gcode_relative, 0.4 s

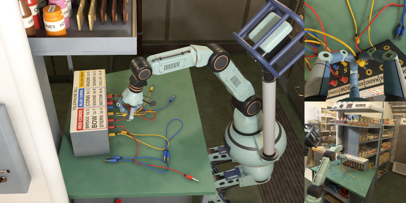R 577 193 100, 24 3 -97, 76 61 21, 6, tips 0 -7 130, 13 10 133, -9 1 129. Base. Camera 521 1277 1112, -4 -76 -65, -100 3 2

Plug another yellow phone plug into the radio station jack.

G91 G1 X16.7 Y1.8 Z-3.3 A0.0 B0.1 C-1.1 S0.0
